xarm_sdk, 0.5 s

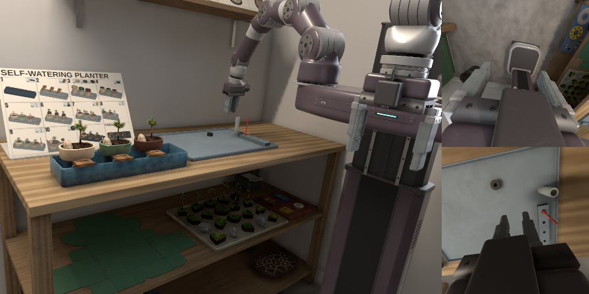R -91 -701 140, -3 -17 -99, -100 0 3, 28. L 377 167 252, 0 0 -100, 0 -100 0, 94. Base. Camera 928 373 380, -65 -71 -27, -75 65 10
right.set_servo_cartesian([-91.2, -700.7, 140.2, 178.0, -9.6, -89.8])
right.set_gripper_position(253)
left.set_servo_cartesian([377.3, 166.8, 251.6, -180.0, 0.0, 0.0])
left.set_gripper_position(850)
base.move(0.0, 0.0, 0.0)

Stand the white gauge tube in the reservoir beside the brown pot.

right.set_servo_cartesian([-179.1, -729.4, 127.6, 180.4, -11.8, -104.9])
left.set_servo_cartesian([376.6, 166.6, 251.9, -179.9, 0.0, 0.0])
